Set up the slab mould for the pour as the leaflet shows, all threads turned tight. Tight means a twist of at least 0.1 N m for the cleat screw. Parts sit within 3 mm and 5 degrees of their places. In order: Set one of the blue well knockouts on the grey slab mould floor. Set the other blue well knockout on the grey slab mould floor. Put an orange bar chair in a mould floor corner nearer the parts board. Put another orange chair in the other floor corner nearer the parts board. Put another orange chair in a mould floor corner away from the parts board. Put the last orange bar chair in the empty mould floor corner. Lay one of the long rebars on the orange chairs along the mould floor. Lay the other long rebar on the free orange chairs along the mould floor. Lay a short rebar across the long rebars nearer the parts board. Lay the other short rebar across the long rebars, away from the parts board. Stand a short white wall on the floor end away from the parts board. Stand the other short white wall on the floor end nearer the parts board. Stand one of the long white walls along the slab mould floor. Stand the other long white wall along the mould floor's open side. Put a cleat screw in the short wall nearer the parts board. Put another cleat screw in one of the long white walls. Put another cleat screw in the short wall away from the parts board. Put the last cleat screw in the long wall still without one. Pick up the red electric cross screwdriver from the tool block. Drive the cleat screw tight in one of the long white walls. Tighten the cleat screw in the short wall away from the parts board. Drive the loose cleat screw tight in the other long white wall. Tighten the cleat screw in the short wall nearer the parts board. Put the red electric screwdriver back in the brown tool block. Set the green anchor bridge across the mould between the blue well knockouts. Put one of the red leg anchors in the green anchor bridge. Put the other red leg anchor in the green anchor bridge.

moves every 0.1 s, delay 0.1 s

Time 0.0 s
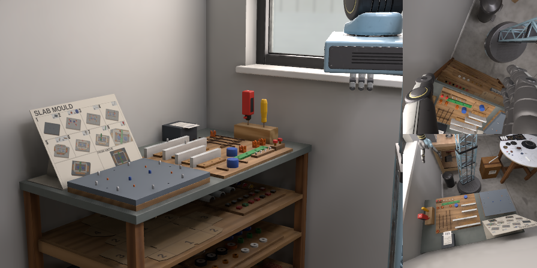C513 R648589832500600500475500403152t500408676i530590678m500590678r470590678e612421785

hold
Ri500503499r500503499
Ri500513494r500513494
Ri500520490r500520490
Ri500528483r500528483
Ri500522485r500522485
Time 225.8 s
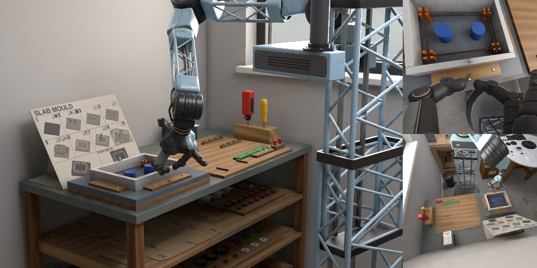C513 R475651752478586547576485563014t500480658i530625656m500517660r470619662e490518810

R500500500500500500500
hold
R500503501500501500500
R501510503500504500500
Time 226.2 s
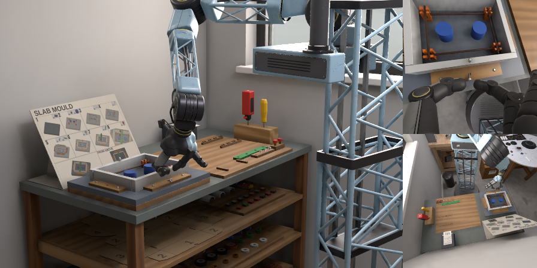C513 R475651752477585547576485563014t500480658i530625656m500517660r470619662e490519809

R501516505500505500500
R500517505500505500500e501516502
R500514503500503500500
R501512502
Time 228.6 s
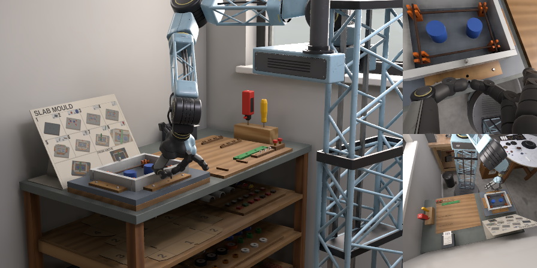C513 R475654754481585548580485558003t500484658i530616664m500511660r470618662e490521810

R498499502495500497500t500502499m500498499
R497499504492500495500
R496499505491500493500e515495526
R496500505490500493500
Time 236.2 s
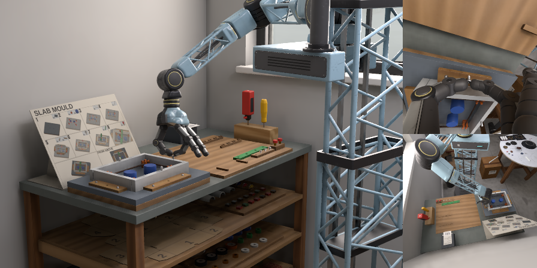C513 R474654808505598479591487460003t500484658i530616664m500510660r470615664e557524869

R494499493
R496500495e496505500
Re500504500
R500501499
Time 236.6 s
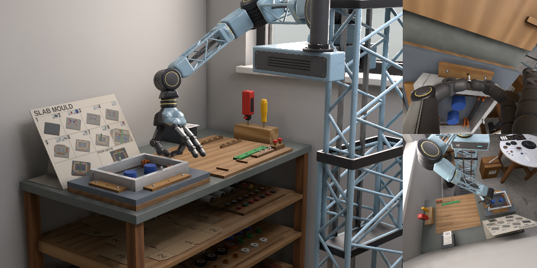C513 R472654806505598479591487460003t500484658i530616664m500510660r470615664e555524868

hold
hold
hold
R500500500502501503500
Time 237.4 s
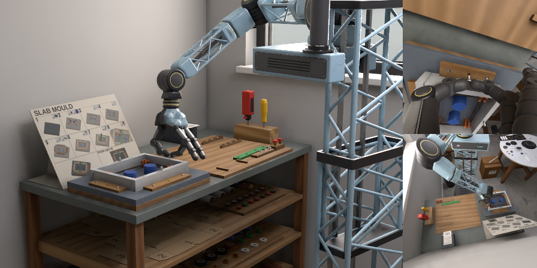C513 R472654806498599484591495459003t500484658i530616664m500510660r470615664e556522869

R499504499
hold
R500501500
hold
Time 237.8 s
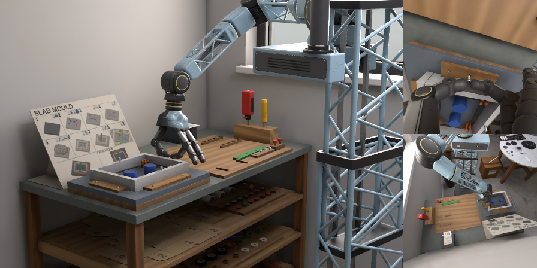C513 R472656806494599487591500458003t500484658i530616664m500510660r470615664e555521869

hold
R501500500
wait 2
R500501499
R500502499
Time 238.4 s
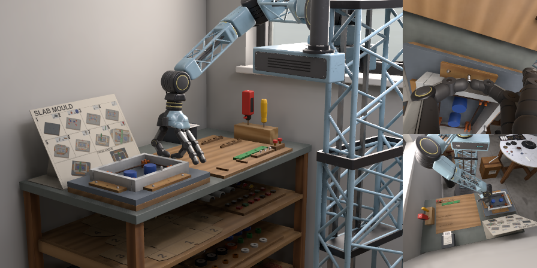C513 R472656806494599487591500458003t500484658i530616664m500510660r470615664e555521869

R500502499
R500501499
R500501499
R500502499e499504500
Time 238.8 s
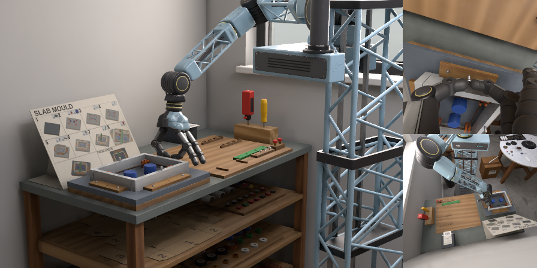C513 R472656805494599487591500458003t500484658i530616664m500510660r470615664e555521868

R500503500e501504500
R500503500e500505501
R500503500
R500504500
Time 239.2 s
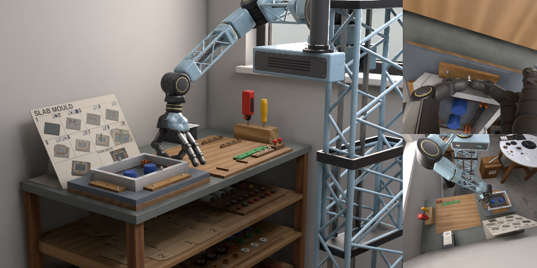C513 R472658805494599487591500458003t500484658i530616664m500510660r470615664e555523868

R500503500
hold
R500501500
hold
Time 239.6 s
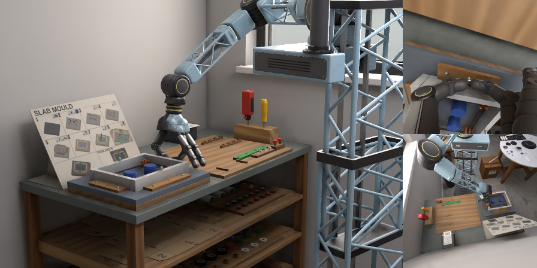C513 R472659805494599487591500458003t500484658i530616664m500510660r470615664e555524868

hold
Rt500501500
Rm500499500
Rt500500499m500501500
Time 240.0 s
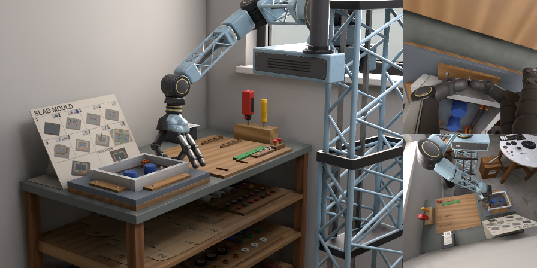C513 R472659805494599487591500458003t500484658i530616664m500510660r470615664e555524868

Rt500499499
Rm500502500
Rt500498500m500502500
Rt500496500i500501500m500505500r500501500
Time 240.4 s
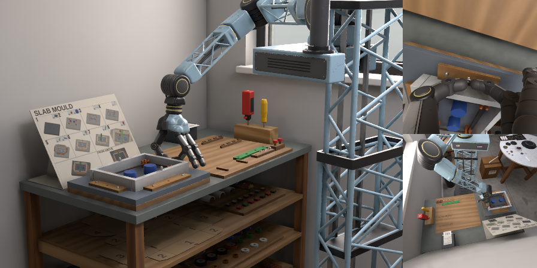C513 R472659805494599487591500458005t500483658i530616664m500511660r470615664e555524868

Rt500497500i500503497m500506500r500503498
Rt500499500i500506495r500506496
Ri500506495r500506495
Ri500505496
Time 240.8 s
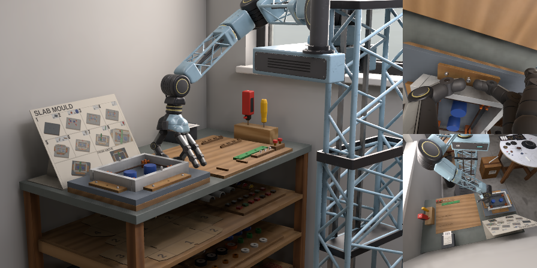C513 R472659805494599487591500458014t500480658i530621660m500517660r470621661e555524868

Ri500503497r500503497
Ri500502498r500502498
hold
hold
R503488502500501500500t500499500i500501499m500501500r500501499
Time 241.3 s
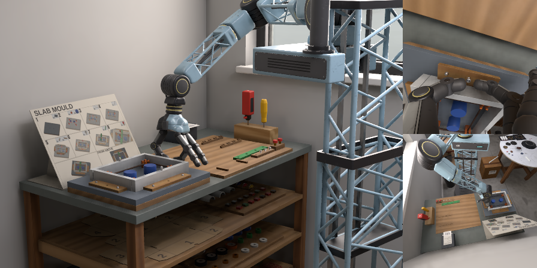C513 R472659805494599487591500458014t500480658i530624658m500517660r470624658e555524868

R508478505500503500500e512484506
R521481516500508500500e528485510
R536493526500513500500e542488514
R544499533499516500500e552492515
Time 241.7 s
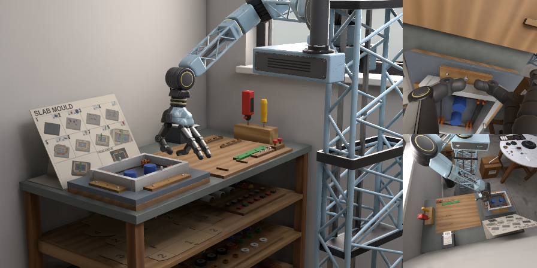C513 R478653809493599488587501451015t500480658i530624657m500518660r470625657e560519870

R546500534499517500500e554493513
R546500533500517500500e555491511
R546500533500517500500e555492508
R545500534500517500500e554493505
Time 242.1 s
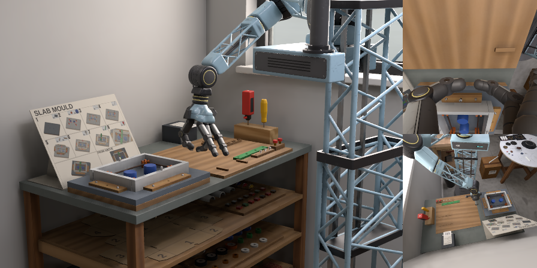C513 R496652823489599490573501432015t500480658i530625657m500518660r470625657e582515876

R545500534499517500500e556492503
R545500533500516500500e554493500
R546500533500516500500e553493497
R546501533500517500500e553493495
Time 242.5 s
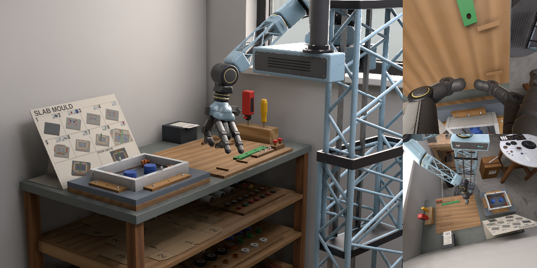C513 R515652836487599492555501416015t500480658i530625657m500518660r470625657e605512877

R545500533500517500500e553493493
R545500533500517500500e551493491
R545500533500517500500e549492489
R546500534500516500500e547491487
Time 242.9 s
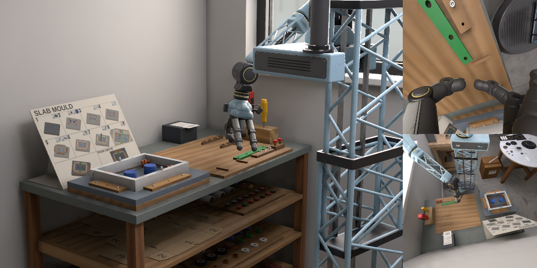C513 R533652850485599495533500405015t500480658i530625657m500518660r470625657e627510874

R546500534500516500500e546492485
R545500533500516500500e543494484
R542501530500516500500e539496484
R533506524500511500500e526499489
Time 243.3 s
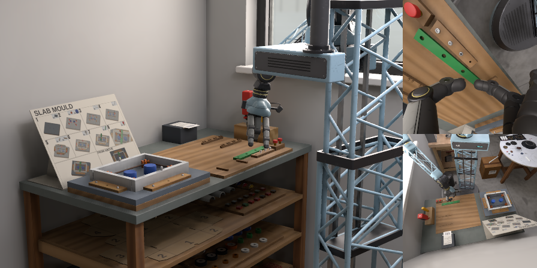C513 R551652863484599499510500400015t500480658i530625657m500518660r470625657e646506868

R523510517500506499500e515504494
R511508509e506505498
R503504502500501500500e503503499
hold
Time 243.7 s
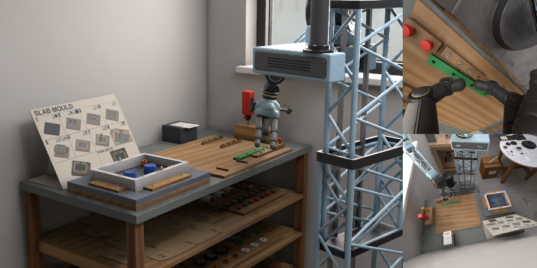C513 R560655870484599500502500400015t500480658i530625657m500518660r470625657e654507864

hold
R499511499
R499522498
R499526498e496523504
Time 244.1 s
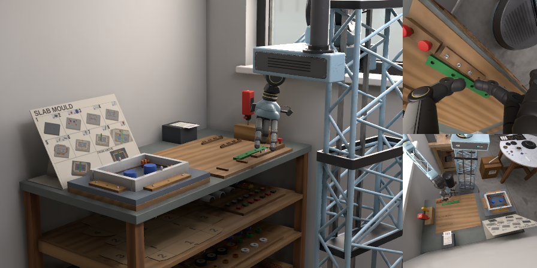C513 R559658869484599500501500400015t500480658i530625657m500518660r470625657e654508865

R499521499e499521502
R500513499
hold
hold
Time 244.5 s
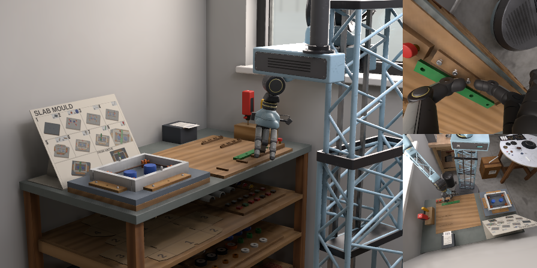C513 R559666869484599500501500400015t500480658i530625657m500518660r470625657e653516866

Rt500502500m500498500
Rt500505500m500495500
Rm500495500
Rt500504500m500495500
Rt500504500m500495500
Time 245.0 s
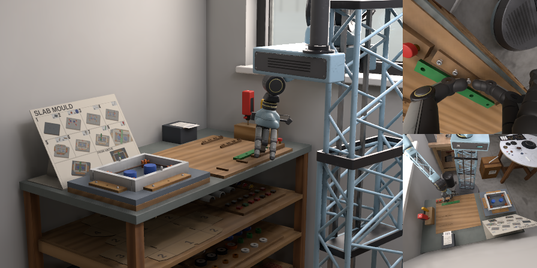C513 R559666869484599500501500400007t500484658i530625657m500514660r470625657e653516866

Rm500495500
Rt500498500m500495500
Rt500500499i500498502m500498498r500498502
R500499500i500496504r500495504
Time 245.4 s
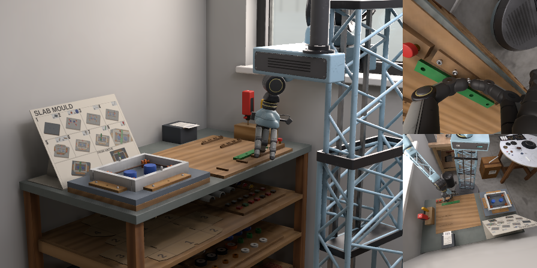C513 R559665869484599500501500400003t500484658i530625657m500510661r470625657e653516866

R500492500i500495504r500494505
R500483500t500503499i500494505m500498499r500494505
R500478500e503482497
R500480500i500497503m500498500r500497502e503484497
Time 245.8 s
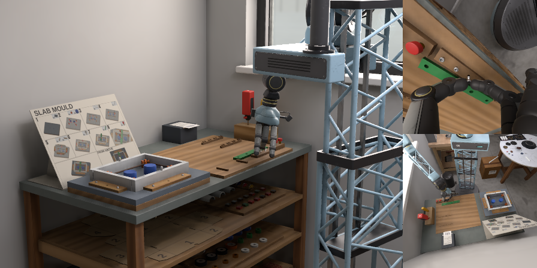C513 R559660869484599500501500400004t500484658i530618662m500511660r470618663e654511865

R499488500e500490499
Re499496500
Rt500501499i500502499r500500501
hold
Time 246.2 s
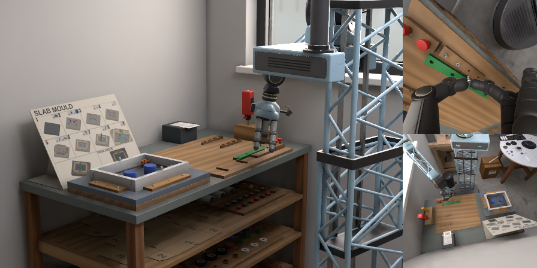C513 R559657869484599500501500400003t500485658i530617664m500511661r470616664e654508865

R500498499
R496493493500501500500m500497498r500502498
R489488486500502500500
R479490473499503500500e493504504
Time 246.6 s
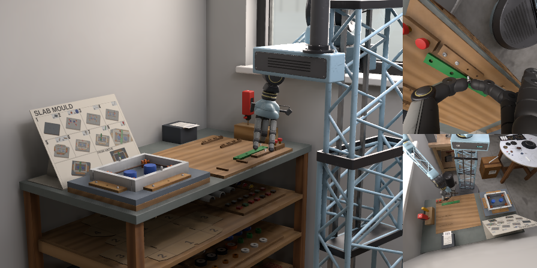C513 R558655867484599500500500400003t500484658i530618663m500511661r470616665e654508865

R471495462499504500500e488517507
R467499456499505500500e485525509
R467499456499505500500e481525510
R466499456499505501500e476527510
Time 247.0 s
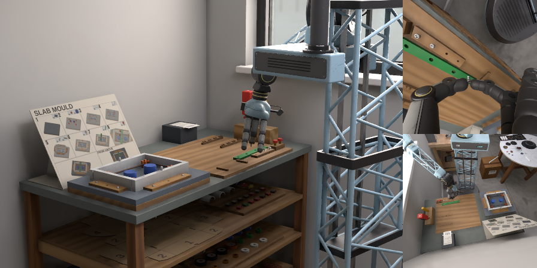C513 R547653852484599500494499400003t500484658i530618663m500511660r470615665e650513867

R467499456499505501500e474527510
R466499455499504501500e471531509
R467499455498504501500e469534507
R467499456498505500500e465531508
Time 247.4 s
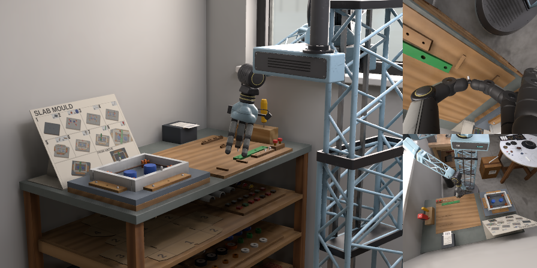C513 R533653834483599500488498401003t500484658i530618663m500511660r470615665e639524871

R467500456498505500500e462532507
R466499456499505501500e458534504
R466498455499505501500e457535502
R467498455499504501500e455532501
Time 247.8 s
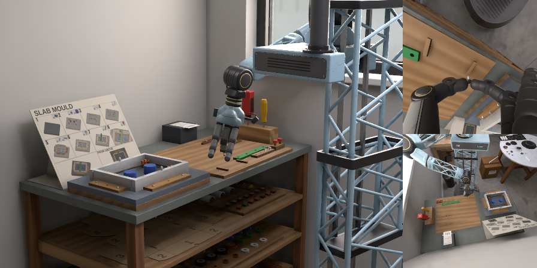C513 R519652816483599499480496402003t500484658i530618663m500511660r470615665e624538874

R467499456499504501500e452532498
R467499456499505501500e450532495
R467499455499505500500e448532493
R467499456499505501500e448530490
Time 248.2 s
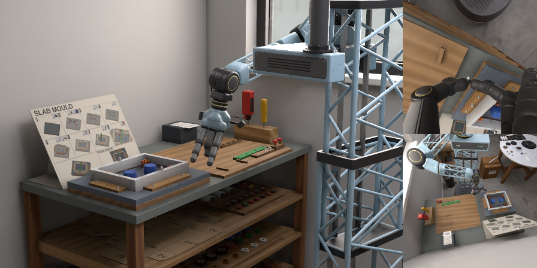C513 R506652798482598499474495404003t500484658i530618663m500511660r470615665e604551874

R467499456498504501500e448525488
R470499458498504501500e440505489
R472498461499504501500e441500488
R471499461499504501500e446508484
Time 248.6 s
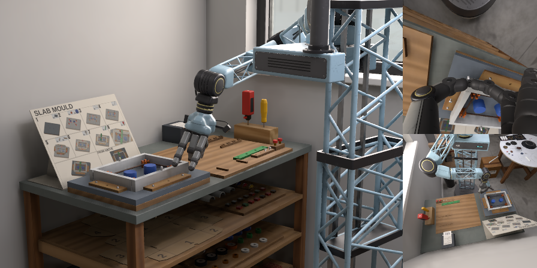C513 R493651781482598499468493406003t500484658i530618663m500511660r470615665e581560870

R469499458498504501500e451520478
R469498459499505501500e453521476
R471499460499504501500e452510477
R475502465499503501500e454499479
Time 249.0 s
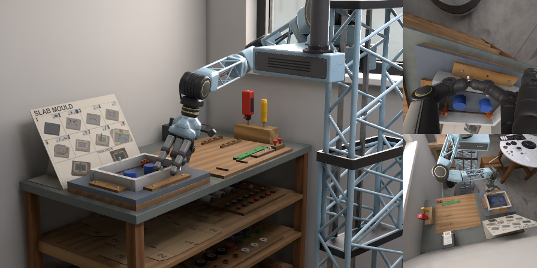C513 R480651764481598499462492408003t500484658i530618663m500511660r470615665e559565862

R480506474499502500500e462494483
R487508483e477499488
R494506492e491502494
Re499502499
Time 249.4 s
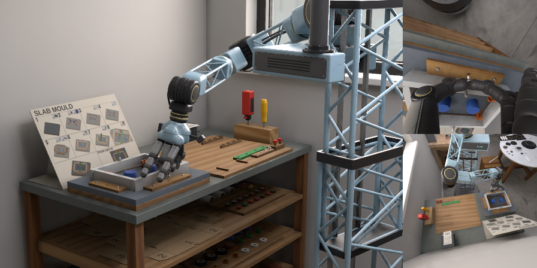C513 R473654754482598499459492409003t500484658i530618663m500511660r470615665e543565855

hold
hold
R499501501
R499502502
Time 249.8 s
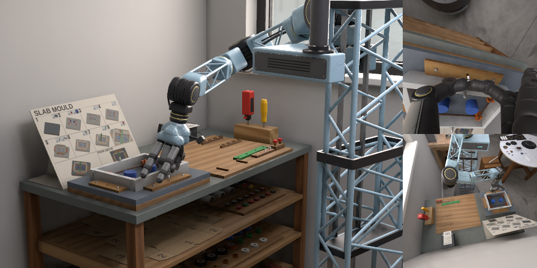C513 R473654754481598499459491409003t500484658i530618663m500511660r470615665e543565854

R500503502
R500504502
hold
hold
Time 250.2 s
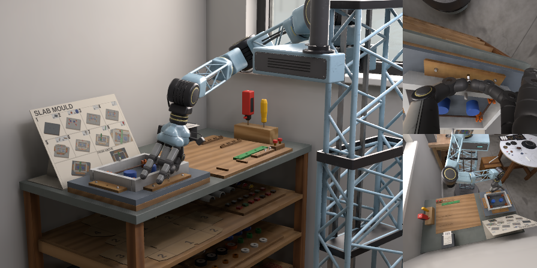C513 R473655755481598499459491409003t500484658i530618663m500511660r470615665e543565854

hold
R502500499
R503500499
R502501499
hold
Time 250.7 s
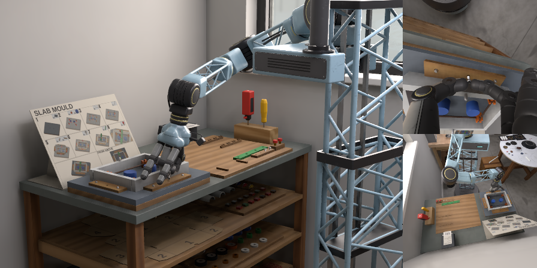C513 R473655755481598499459491409003t500484658i530618663m500511660r470615665e544565854

R499502500
R499502501
R499502501
hold
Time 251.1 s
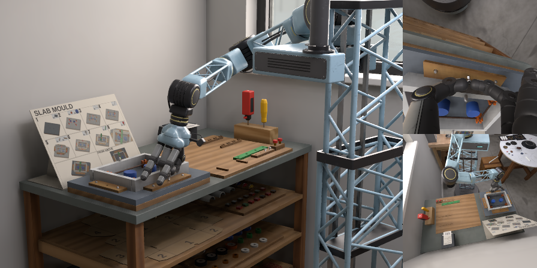C513 R473656755481598499459491409003t500484658i530618663m500511660r470615665e543566854

R499501500
R499502500
R499502500
R500502500
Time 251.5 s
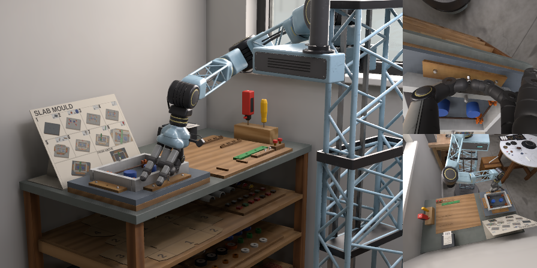C513 R473657755481598499459491409003t500484658i530618663m500511660r470615665e543566854

R501502500
R501503500
R501504500
R500504500
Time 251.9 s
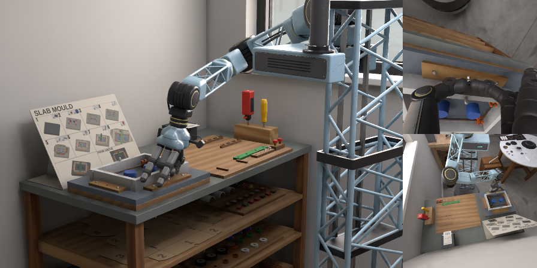C513 R473658755481598499459491409003t500484658i530618663m500511660r470615665e543566854

R500503500
hold
hold
hold
